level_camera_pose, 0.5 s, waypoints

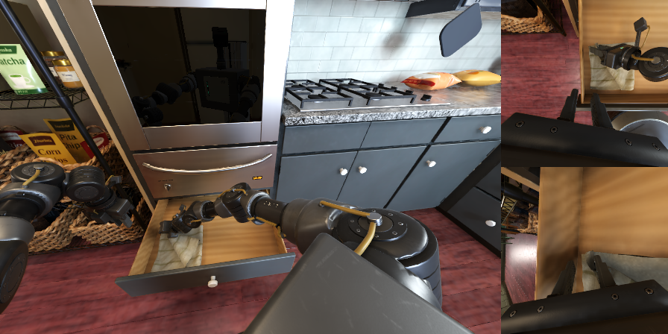R -415 739 476, -68 69 23, 72 58 38, 36. L -442 502 355, -6 99 12, 99 7 -11, 25. Camera 1118, 0 59 81, 100 0 0
R396685369432569523572558538036 L389625339494599512599507489025

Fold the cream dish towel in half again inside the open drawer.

R402670365439575526578552535036
